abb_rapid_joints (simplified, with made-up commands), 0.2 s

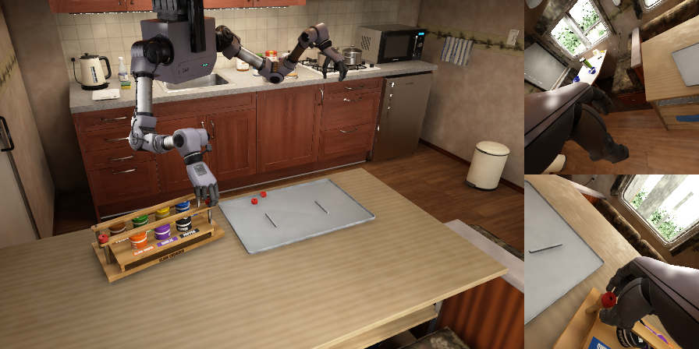R joints 10 24 100 11 -76 20, 529 -432 965, -1 -2 -100, 96 -28 0, 31, tips 15 24 124, 23 70 125, 5 70 125, -11 40 65, -27 38 59. L joints 34 44 109 45 -101 14, 539 459 1214, 0 0 -100, -100 -1 0, 66, tips 15 -6 125, 24 -88 125, 5 -87 126, -11 -40 66, -27 -38 59. Torso joints 789. Base. Camera 1322 -1231 1673, -51 72 -48, 81 58 1
T_ROB_R: MoveAbsJ [10.3,24.1,100.5,11.5,-75.5,19.9], v10, fine, tool0;
T_ROB_R: g_MoveTo 31.5;
T_ROB_R: Set_thumb [15.2,23.5,124.4];
T_ROB_R: Set_index [22.6,70.3,125.2];
T_ROB_R: Set_middle [5.0,69.6,125.2];
T_ROB_R: Set_ring [-11.3,40.1,65.2];
T_ROB_R: Set_little [-27.1,37.7,58.9];
T_ROB_L: MoveAbsJ [34.5,44.3,109.4,44.9,-101.4,13.9], v10, fine, tool0;
T_ROB_L: g_MoveTo 66.4;
T_ROB_L: Set_thumb [15.3,-6.1,124.6];
T_ROB_L: Set_index [24.2,-87.5,125.4];
T_ROB_L: Set_middle [5.0,-87.4,125.7];
T_ROB_L: Set_ring [-11.3,-39.9,65.8];
T_ROB_L: Set_little [-27.1,-37.7,59.0];
Set_torso [789.0];
Set_base [0.0,0.0,0.0];

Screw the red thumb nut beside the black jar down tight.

T_ROB_R: MoveAbsJ [10.2,34.0,99.1,39.2,-70.7,-7.1], v600, fine, tool0;
T_ROB_R: g_MoveTo 30.8;
T_ROB_R: Set_thumb [15.1,24.2,124.1];
T_ROB_R: Set_index [22.2,70.9,125.2];
T_ROB_R: Set_middle [5.0,69.3,125.1];
T_ROB_R: Set_ring [-11.3,40.1,65.9];
T_ROB_R: Set_little [-27.2,37.8,58.6];
T_ROB_L: MoveAbsJ [34.6,44.2,109.3,44.8,-101.5,13.8], v10, fine, tool0;
T_ROB_L: Set_thumb [15.3,-5.9,124.4];
T_ROB_L: Set_index [24.5,-88.1,125.4];
T_ROB_L: Set_middle [5.0,-87.5,124.9];
T_ROB_L: Set_ring [-11.6,-40.0,65.0];
T_ROB_L: Set_little [-27.1,-37.8,59.1];
